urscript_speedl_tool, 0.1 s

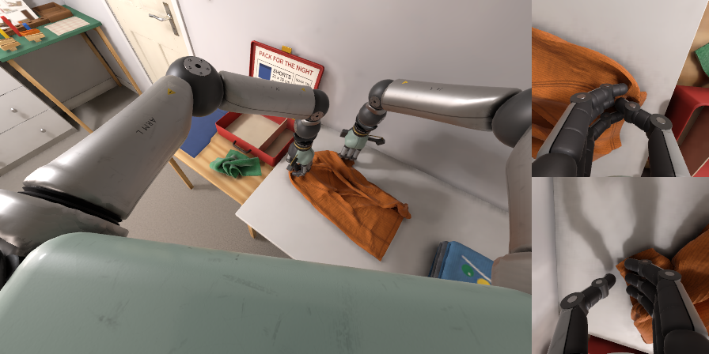R 343 631 495, 5 99 13, -27 13 -95, 13, tips 0 -16 145, 23 15 146, 0 14 146, -23 15 147. L 124 623 404, 2 100 -1, -81 2 58, 0, tips 0 1 140, 23 0 142, 0 -14 147, -23 0 142. Base. Camera 652, 0 86 51, 100 0 0

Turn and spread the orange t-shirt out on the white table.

speedl(in_tool([0.000, 0.000, 0.000, 0.00, 0.00, 0.00]), a=5) # right
rq_move(215) # right
set_thumb([0.000, 0.000, 0.000]) # right
set_index([0.000, 0.000, 0.000]) # right
set_middle([0.000, 0.000, 0.000]) # right
set_ring([0.000, 0.000, 0.000]) # right
speedl(in_tool([0.001, -0.001, -0.023, 0.00, 0.00, 0.00]), a=5) # left
rq_move(255) # left
set_thumb([0.000, 0.000, 0.000]) # left
set_index([0.000, 0.010, 0.004]) # left
set_middle([0.000, 0.010, 0.001]) # left
set_ring([0.000, 0.000, 0.000]) # left
set_base([0.000, 0.000, 0.00])
